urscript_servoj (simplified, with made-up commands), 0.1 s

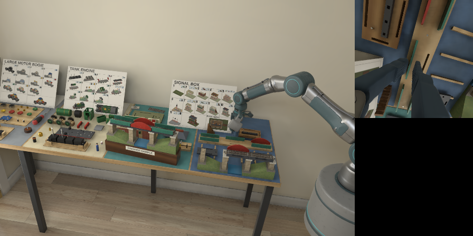R joints -24 63 66 0 51 -44, 665 289 64, -1 0 -100, -93 37 0, 15. Torso joints 248. Base. Camera -775 1024 1102, 83 -21 -52, -22 -98 5
servoj([-0.4275, 1.0983, 1.1557, -0.0011, 0.8901, -0.7595])
rq_move(212)
set_torso([0.248])
set_base([0.000, 0.000, 0.0000])

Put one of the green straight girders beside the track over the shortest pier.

servoj([-0.4284, 1.0979, 1.1686, -0.0022, 0.8668, -0.7581])
